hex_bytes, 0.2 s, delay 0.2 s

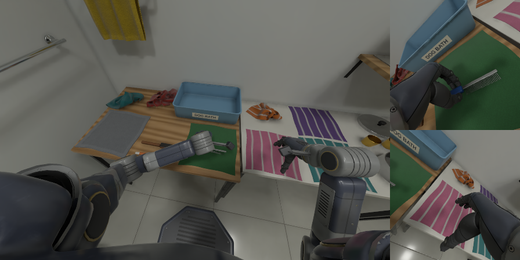R 341 476 237, 0 100 0, 20 0 98, 96, tips 15 -12 123, 21 106 124, 4 106 125, -13 107 122, -28 104 102. L 56 580 345, 0 100 0, -15 -1 -99, 13, tips 15 -31 124, 24 -58 125, 6 -60 125, -10 -43 56, -22 -42 51. Base. Head 10 52. Camera 619, 0 79 62, 100 0 0

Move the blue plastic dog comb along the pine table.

800800800800800800000800800800800800800800800800800800800800800800802801876800800800FFF800800800800800800800800800800800800800800800800800800800800
